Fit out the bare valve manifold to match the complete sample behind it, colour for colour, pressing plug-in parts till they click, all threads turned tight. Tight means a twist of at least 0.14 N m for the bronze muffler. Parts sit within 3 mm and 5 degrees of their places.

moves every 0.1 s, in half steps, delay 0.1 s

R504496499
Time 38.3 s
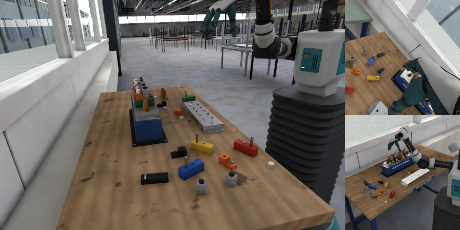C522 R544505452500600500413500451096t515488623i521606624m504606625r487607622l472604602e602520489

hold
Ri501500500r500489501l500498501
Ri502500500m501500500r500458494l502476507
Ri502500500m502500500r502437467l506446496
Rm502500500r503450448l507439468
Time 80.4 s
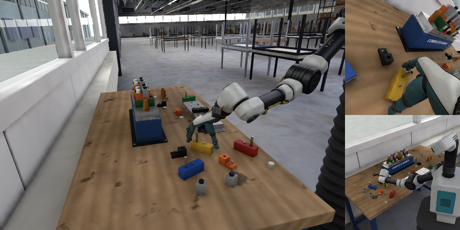C522 R524601430500600500417500556096t515489623i524605625m506605625r490540566l479539559e620546446

hold
hold
hold
Rt500509501i500494501m500494500
Rt500514501i500488501m500488500
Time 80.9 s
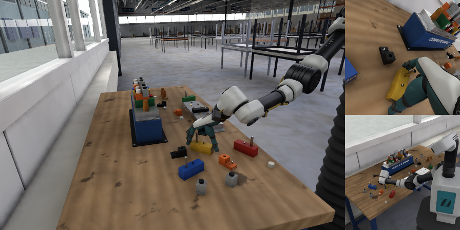C522 R524603430500600500417500556096t515489623i524605625m506605625r490540566l479539559e620545446

Ri500491501m500488500
Rt500506501i500501499m500498500
Rt501525502i499495502m500492500r500500498l500501498
Rt502543498i499484503m500482499r500500497l500500497
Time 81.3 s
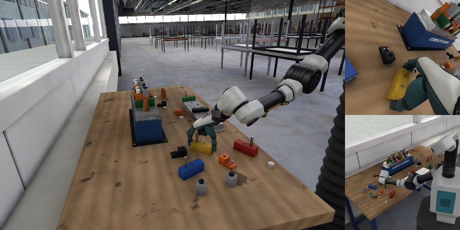C522 R524603430500600500417500556084t515498624i524597626m506596625r490540566l479539559e620545446

R503494500t503547495i499478503m500477498r500500497l501500497
R504480499500498500500t503547493i499476502m500475497r500500497l501501497
R511462494500496500500i498475502r500500497l501501498
R527444483500484500500t503547492i498477502r500500497l500500498
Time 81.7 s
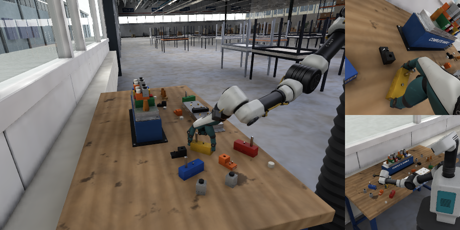C522 R524602430500600500417500556080t515501625i524597627m506596625r490540562l479539556e620546446

R546440468500472500500r500500497l500500498
R569440452500458500500
R582446442500448500500r500501497l500501498
R587454439499444498500
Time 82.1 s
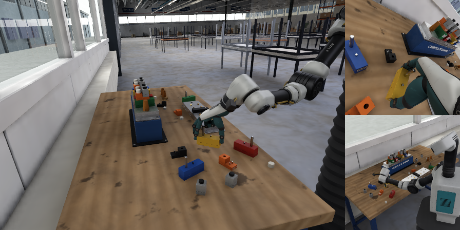C522 R532592424500600500409500540080t515501625i524597627m506596625r490540559l479540553e627555450

R582462442499448498500
R566472454500458500500r500501499l500501499
R546480468500470500500
R526488481500484500500
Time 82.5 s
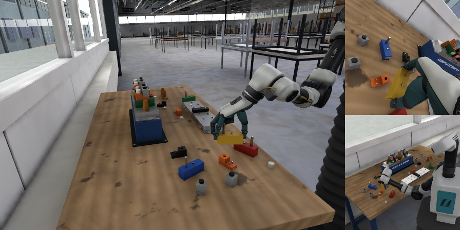C522 R547585413500600500400500507080t515501625i524597627m506596625r490541557l478541552e638563450

R510492493499494498500r499501499
hold
hold
hold
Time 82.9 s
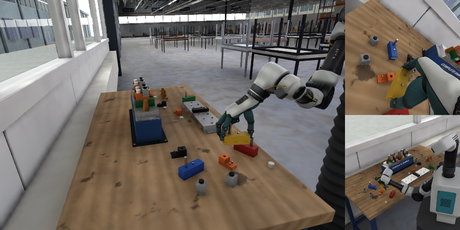C522 R550584411500600500400500500080t515501625i524597627m506596625r490542556l478542551e640563450

B499499500
B498497500
B496494500
B494490500
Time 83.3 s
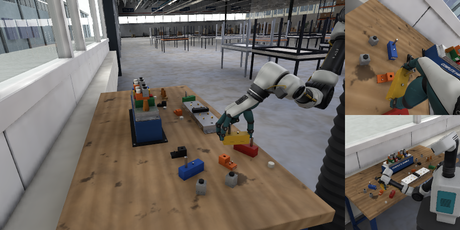C522 R550584412501600500400501500080t515501625i524597627m506596625r490542556l478542551e640563451

B492485500
B491482500
B489479500
B486476500
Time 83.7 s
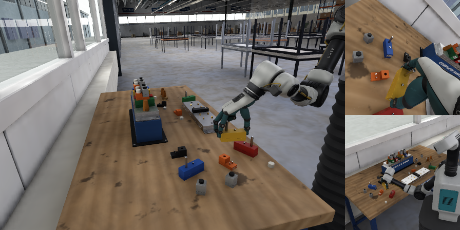C522 R549584418500600500400500500080t515501625i524597627m506596625r490542556l478542551e638564457

B484473500
B483470500
B482467500
B480465500
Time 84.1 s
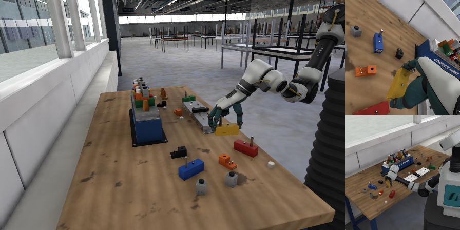C522 R546584431500600500400500500080t515501625i524597627m506596625r490542556l478542551e635564470

B479463500
B479461501
B478459501
B476458500
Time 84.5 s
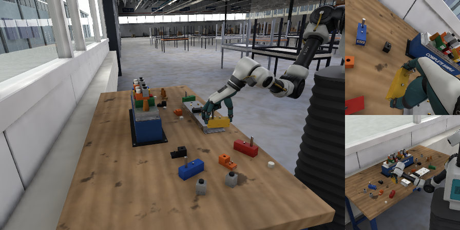C522 R542584448501600500400501500080t515501625i524597627m506596625r490542556l478542551e631563487

B475457500
B476457500
B475456500
B475456500
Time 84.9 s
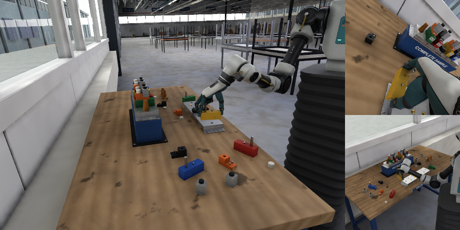C522 R538584469500600500400500499080t515501625i524597627m506596625r490542556l478542551e627563507

B475456500
B476457500
B477458500
B477458501
